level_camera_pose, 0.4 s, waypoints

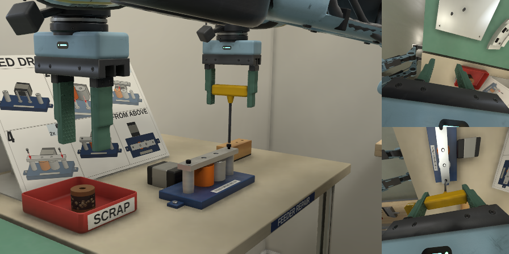R 82 112 899, 0 100 0, -88 0 47, 79. L -127 108 506, -1 100 1, -81 -1 59, 50. Base. Camera 289, 0 19 98, 100 0 0
R521528475500600500412500547079 L468527376499600501419499559050 B500500500

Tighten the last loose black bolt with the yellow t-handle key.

R520528475499600500408499460069 L468527377499600501419499559050
